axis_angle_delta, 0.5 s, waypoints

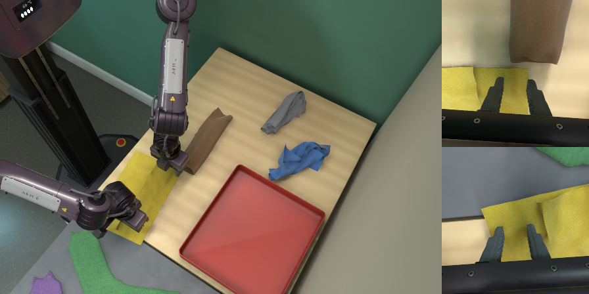R 427 -201 831, 0 0 -100, -100 1 0, 33. L 424 5 836, -1 0 -100, 100 0 -1, 33. Base. Camera 817 -381 1957, -24 42 -88, 85 53 2

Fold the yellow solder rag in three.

right position: 0.6 0.0 0.3; rotation: 0.12 0.99 0.03 0.5
left position: 0.4 -0.1 -0.2
base: 0.0 0.0 0.0
